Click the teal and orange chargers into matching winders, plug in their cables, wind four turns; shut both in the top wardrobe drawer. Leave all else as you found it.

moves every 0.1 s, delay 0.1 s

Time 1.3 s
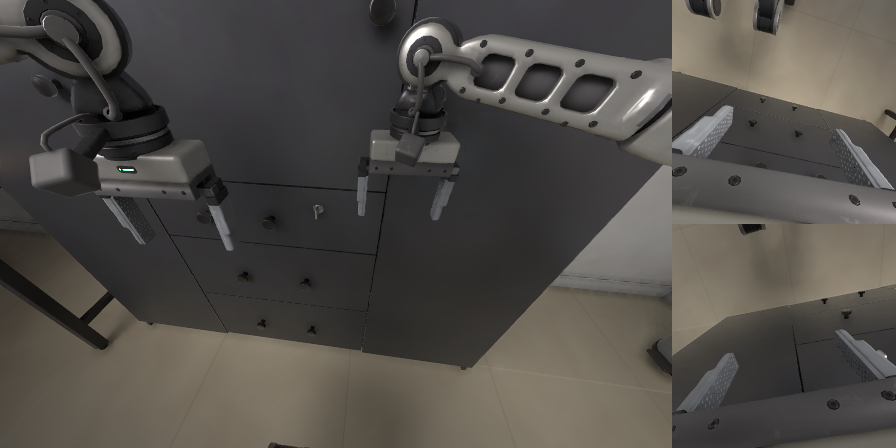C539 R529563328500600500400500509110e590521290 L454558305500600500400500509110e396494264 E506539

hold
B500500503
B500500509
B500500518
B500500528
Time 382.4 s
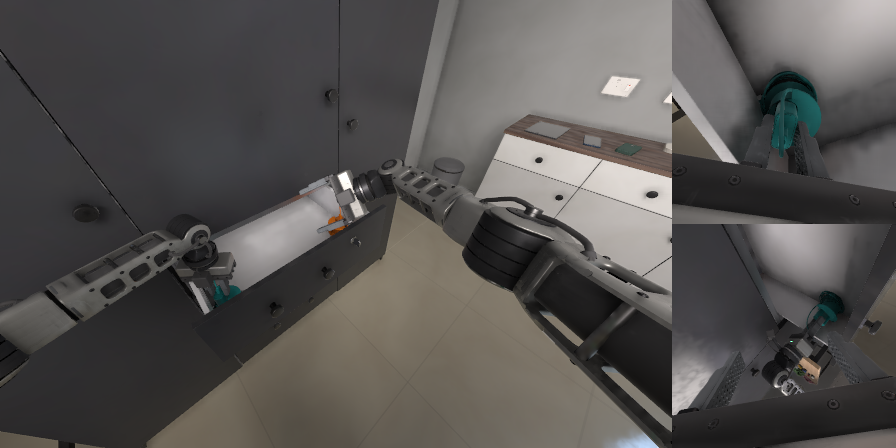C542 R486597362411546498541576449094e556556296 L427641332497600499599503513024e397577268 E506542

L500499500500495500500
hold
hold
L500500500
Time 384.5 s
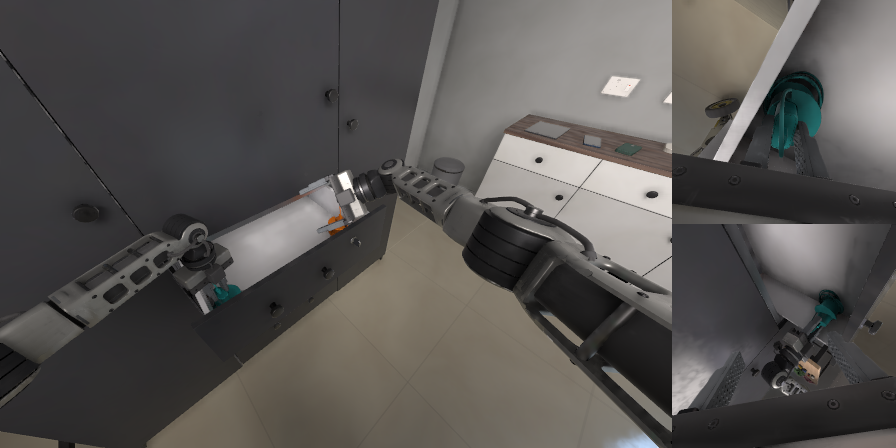C542 R486597362411546498540576449094e556556296 L428640330499600497547503588024e400582266 E506542

L501500499500483500500
L501500500500483500500
L501499500500482500500
L501499499500482500500
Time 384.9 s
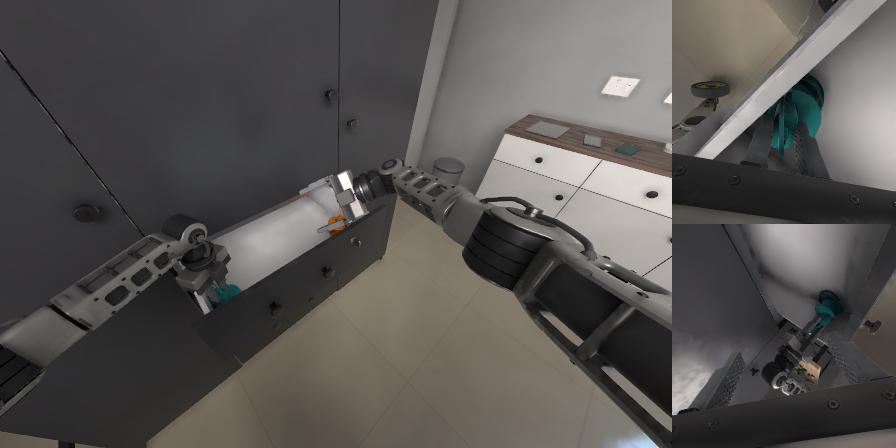C542 R486597362411546498541576449094e556556296 L428640330500600497522503597024e401583265 E506542

L501499499500482500500e505507497
L501500500500482500500
L501500500500482500500
L501500500500483500500
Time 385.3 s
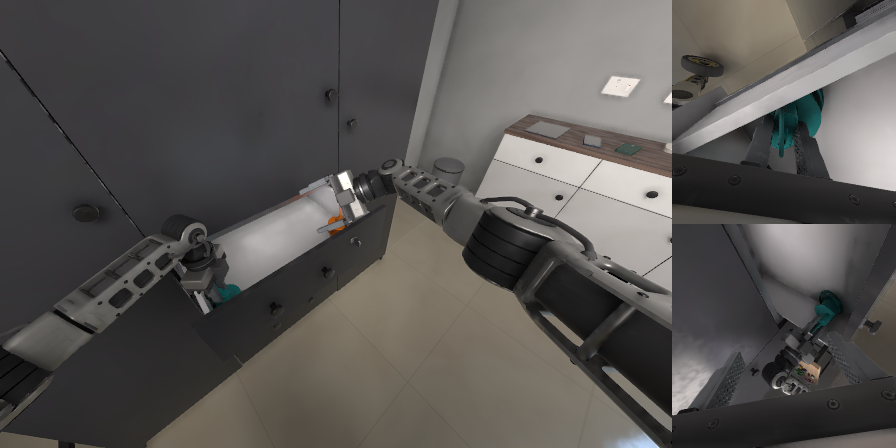C542 R486597362411546498541576449094e556556296 L428640330501600497495503600024e402586264 E506542

L501499500500483500500
L501499500500482500500
L501499500500482500500
L501500499500482500500
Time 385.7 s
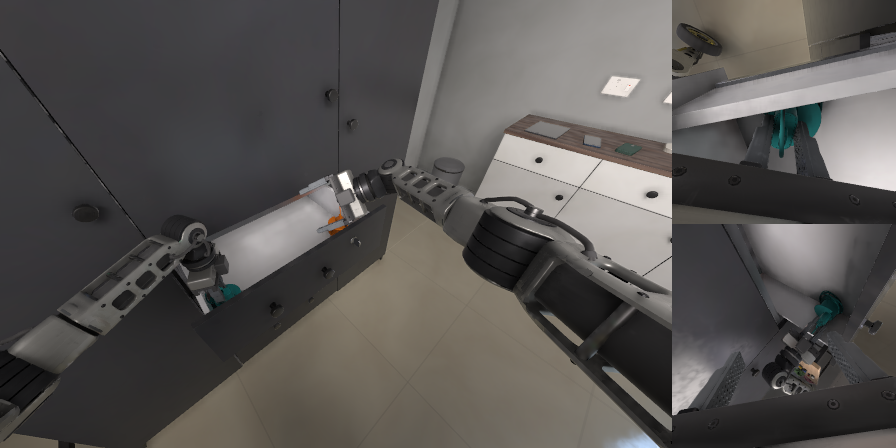C542 R486597362411546498541576449094e556556296 L429640330502600497471503596024e404587263 E506542

L501499500500482500500
L501500500500483500500
L502499500500483500500
L501499500500482500500
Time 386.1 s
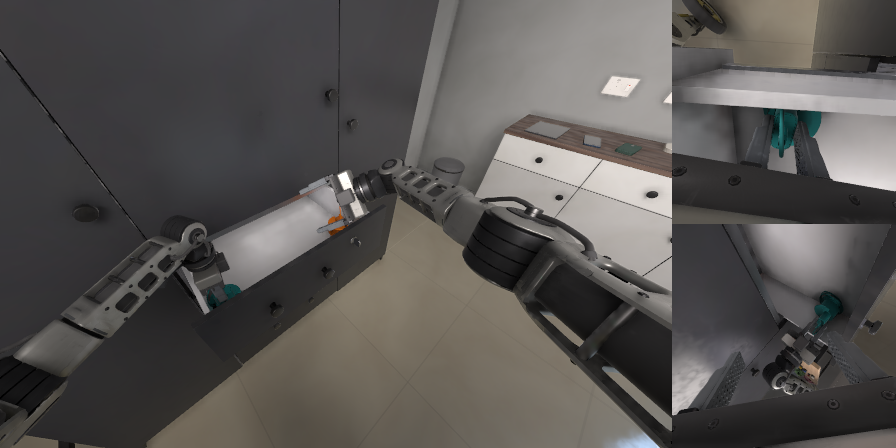C542 R486597362411546498540576449094e556556296 L429640330503600498444503583024e406589262 E506542

L501499501500482500500
L501500501500483500500
L501500500500487500500
L500499500500491500500
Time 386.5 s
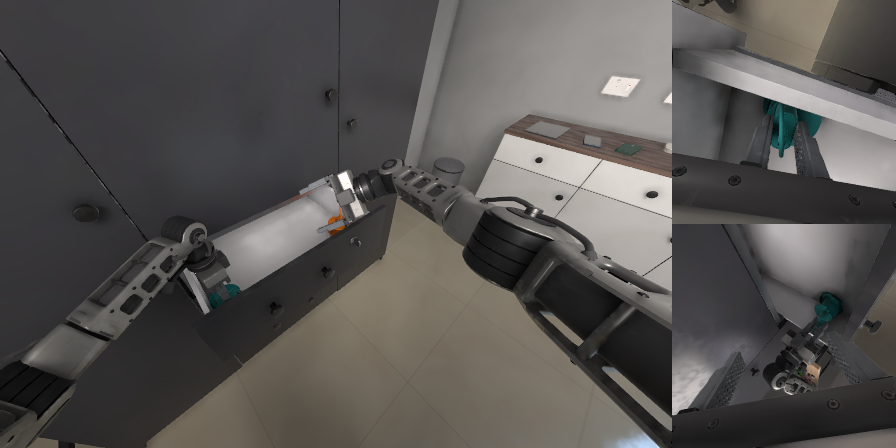C542 R486597362411546498540576449094e556556296 L430640330503600499424503565024e408591262 E506542

L501499500500495500500
hold
hold
hold
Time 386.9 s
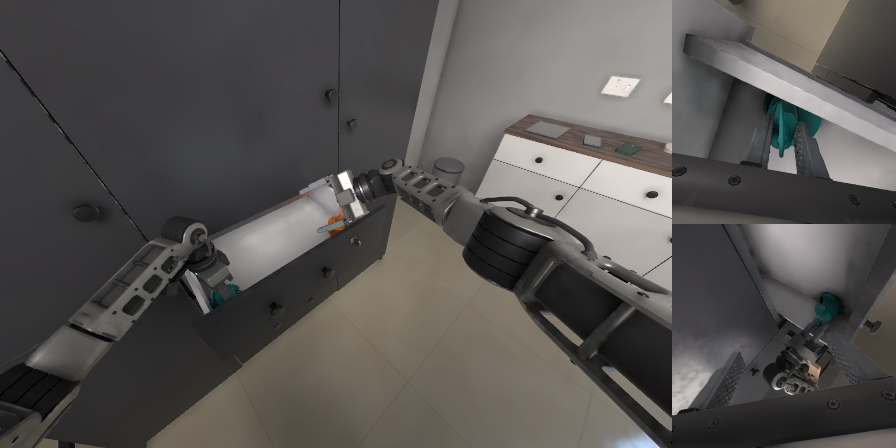C542 R486597362411546498540576449094e556556296 L430640330503600499418503558024e408592261 E506542

hold
hold
hold
hold
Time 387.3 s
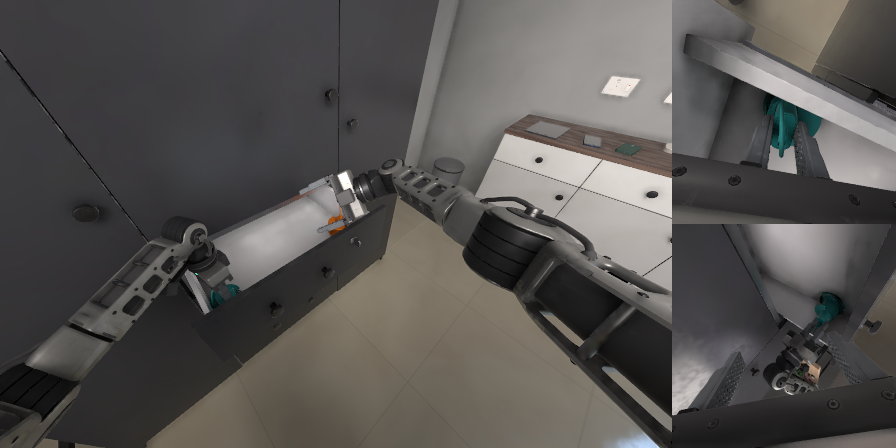C542 R486597362411546498540576449094e556556296 L430640330503600499419503558024e408592261 E506542

hold
hold
hold
hold
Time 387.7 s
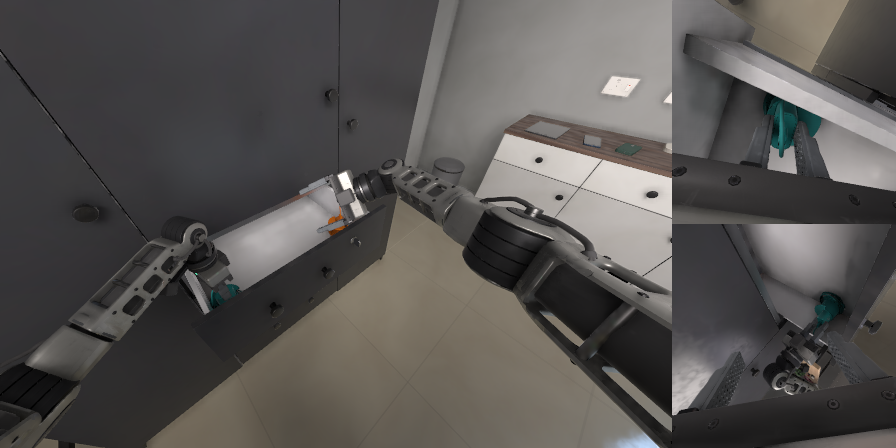C542 R486597362411546498540576449094e556556296 L430640330503600499419503558024e408592261 E506542

hold
hold
hold
hold
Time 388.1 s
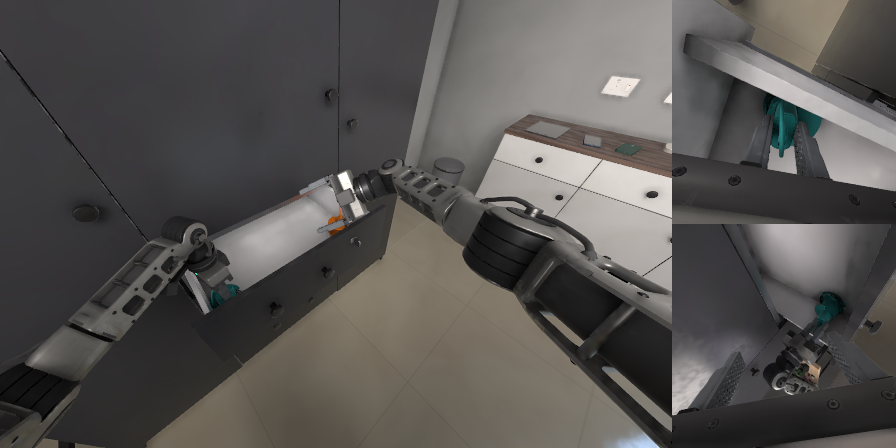C542 R486597362411546498540576449094e556556296 L430640330503600499419503558024e408592261 E506542

hold
hold
hold
hold
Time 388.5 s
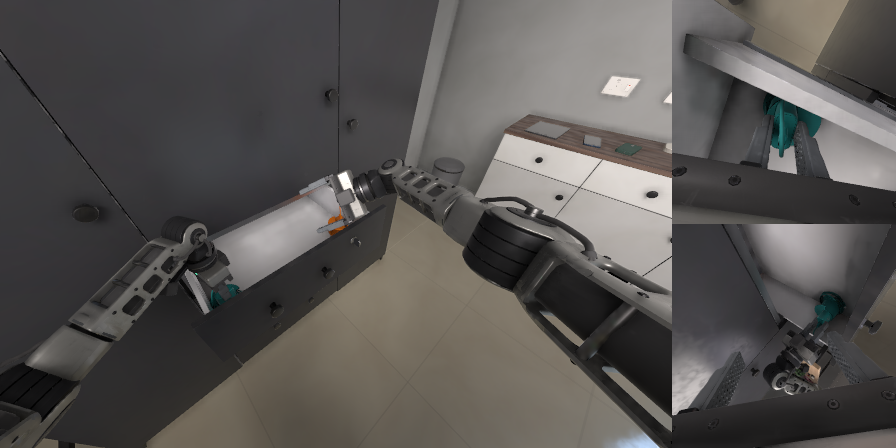C542 R486597362411546498540576449094e556556296 L430640330503600499419503558024e408592261 E506542

hold
hold
hold
hold
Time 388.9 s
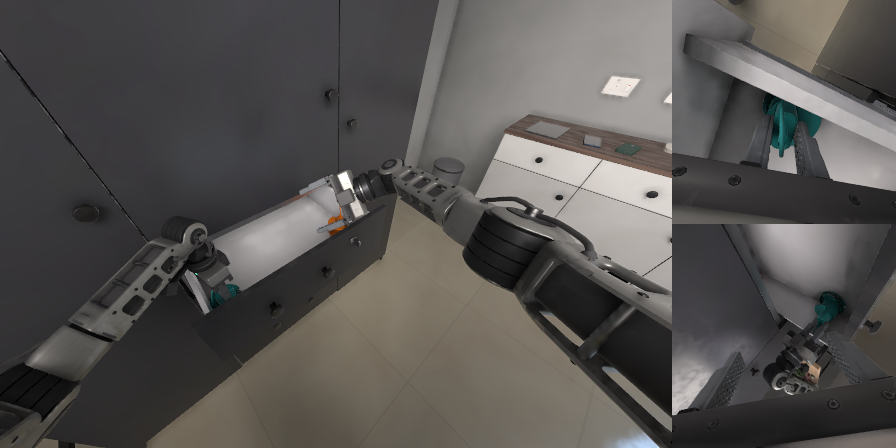C542 R486597362411546498540576449094e556556296 L430640330503600499419503558024e408592261 E506542

hold
L500502500500497500500
L500504500500495500500
L500504500500495500500
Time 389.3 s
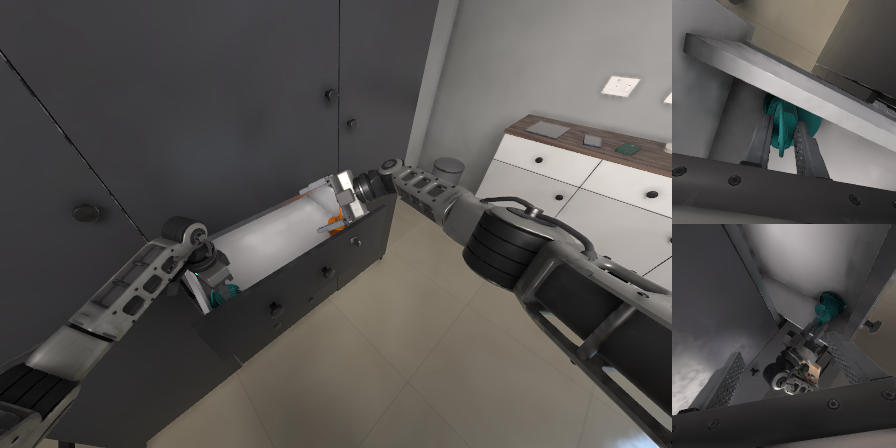C542 R486597362411546498540576449094e556556296 L430640330503600499418503557024e409592261 E506542

L500504501500495500520
hold
L500500500
hold
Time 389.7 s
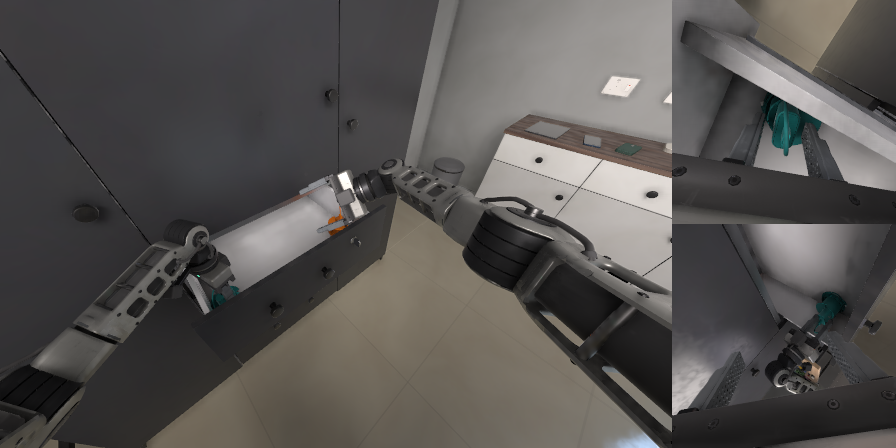C542 R486597362411546498540576449094e556556296 L430642330503600499414503551044e410593261 E506542

L500498499
L500490500
L500479500500499500500
L500467500
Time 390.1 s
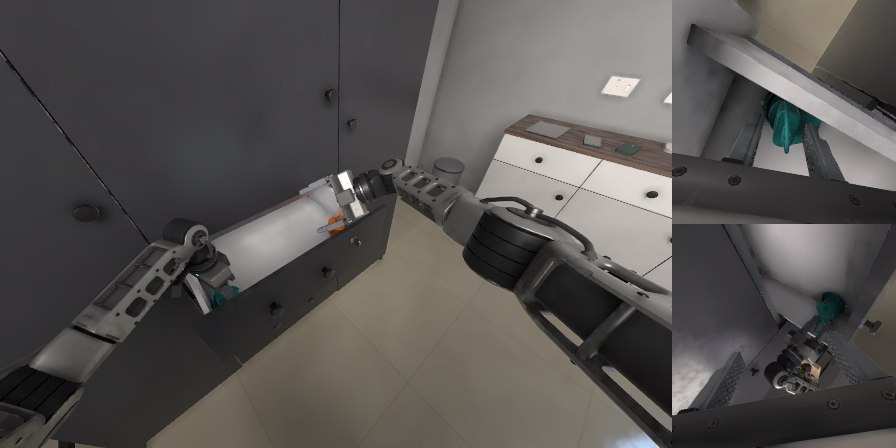C542 R486597362411546498540576449094e556556296 L430640330503600499414503551044e409592261 E506542

L500460500500500500540
L500465500500500500540
L500475500500504500540
L500488500500523500514
